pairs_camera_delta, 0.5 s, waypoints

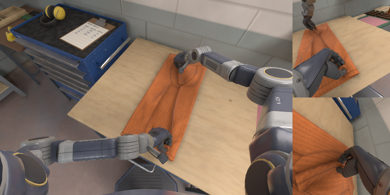R 213 -187 844, 23 35 91, -65 -64 41, 18, tips 14 30 125, 21 62 126, 4 63 126, -12 62 122, -28 63 109. L 90 214 589, 36 68 64, -53 71 -46, 16, tips 15 -31 125, 21 -61 125, 4 -62 125, -13 -61 121, -28 -63 109. Base. Head 0 57. Camera 774, 0 -54 -84

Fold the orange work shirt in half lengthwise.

R: position x=-11 y=-6 z=+1 grip=+18 thumb thumb_x=+0 thumb_y=-9 thumb_z=+0 index index_x=+0 index_y=+10 index_z=+0 middle middle_x=+0 middle_y=+9 middle_z=+0 ring ring_x=+0 ring_y=+11 ring_z=+0 little little_x=+1 little_y=+12 little_z=+0 | L: position x=-4 y=-1 z=-2 grip=+15 thumb thumb_x=+0 thumb_y=+7 thumb_z=+0 index index_x=+0 index_y=-8 index_z=+0 middle middle_x=+0 middle_y=-8 middle_z=+0 ring ring_x=+0 ring_y=-9 ring_z=+0 little little_x=+0 little_y=-10 little_z=+0 | base forward=+0 left=+0 turn_left=+0.0 | head pan=+0.0 tilt=-0.1
